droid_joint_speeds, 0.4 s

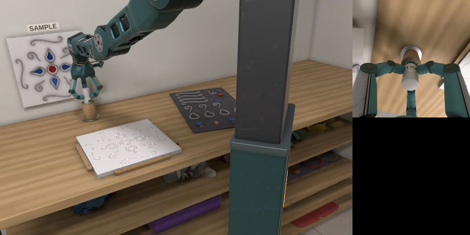R joints 30 58 31 -16 -51 -155, 619 -335 92, 0 0 -100, -66 75 0, 25, tips 0 -22 136, 17 10 136, -17 10 136. Torso joints 705. Base. Camera -183 663 538, 35 -84 -41, -93 -37 -4

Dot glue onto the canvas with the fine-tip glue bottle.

[0.00, 0.01, -0.02, 0.00, 0.01, 0.00, 0.82, 0.000, -0.015, 0.006, 0.011, 0.020, 0.010, -0.015, 0.018, 0.010, 0.000, 0.000, 0.000, 0.000]
